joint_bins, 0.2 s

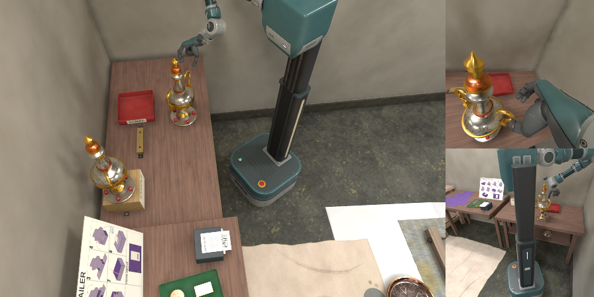R joints -7 94 -54 141 -5 -73 159, 302 -344 1033, 33 15 -93, 44 -90 1, 46, tips 14 16 124, 24 77 125, 7 77 125, -10 40 66, -21 39 60. Torso joints 906. Base. Camera 863 688 2165, -31 -42 -86, -80 60 0

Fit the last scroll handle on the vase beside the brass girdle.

127 146 123 118 125 151 143 158 128 125 128 128 131 128 128 131 128 128 128 128 128 128 128 128 128 128 128
